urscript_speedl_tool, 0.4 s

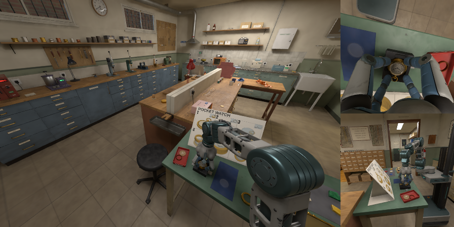R 195 600 421, 0 100 1, -37 -1 93, 52, tips 0 -36 158, 36 0 157, 0 36 158, -36 0 158. Base. Camera 658, 0 52 85, 100 0 0

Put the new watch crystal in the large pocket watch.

speedl(in_tool([-0.013, -0.029, -0.062, 0.00, 0.00, 0.00]), a=5)
rq_move(159)
set_thumb([0.000, -0.008, 0.000])
set_index([0.009, 0.000, 0.000])
set_middle([0.000, 0.011, 0.000])
set_ring([-0.011, 0.000, 0.001])
set_base([0.000, 0.000, 0.000])
